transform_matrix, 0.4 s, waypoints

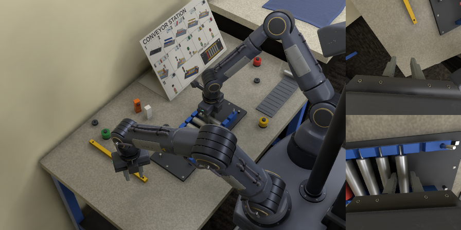R 463 -79 46, 0 0 -100, 1 -100 0, 32. L 434 376 216, 0 0 -100, -56 -83 0, 34. Base. Camera -188 850 1447, 43 -47 -77, -76 -65 -3
right matrix: 1.000 0.015 -0.004 0.463 0.015 -1.000 -0.004 -0.079 -0.004 0.004 -1.000 0.046; gripper: 0.032
left matrix: 0.832 -0.555 -0.002 0.434 -0.555 -0.832 0.000 0.376 -0.002 0.001 -1.000 0.216; gripper: 0.034
base: 0.000 0.000 0.000

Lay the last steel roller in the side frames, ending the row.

right matrix: 1.000 0.015 -0.002 0.451 0.015 -1.000 -0.003 -0.120 -0.002 0.003 -1.000 0.103; gripper: 0.038
left matrix: 0.832 -0.555 -0.002 0.433 -0.555 -0.832 0.001 0.376 -0.002 0.000 -1.000 0.216
